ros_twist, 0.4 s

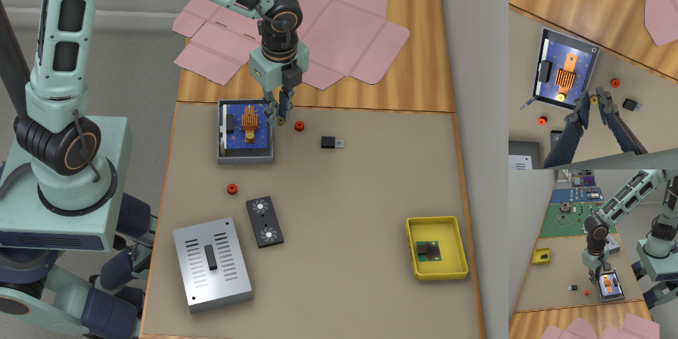R 404 175 78, 1 0 -100, 79 61 1, 15. Base. Camera 417 -712 1176, -4 56 -82, 100 6 -1

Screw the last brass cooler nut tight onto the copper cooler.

twist: {linear: {x: -0.136, y: 0.099, z: 0.022}, angular: {x: 0.01, y: 0.01, z: 0.60}}
gripper: {position: 0.000}
cmd_vel: {linear: {x: 0.000, y: 0.000}, angular: {z: 0.000}}
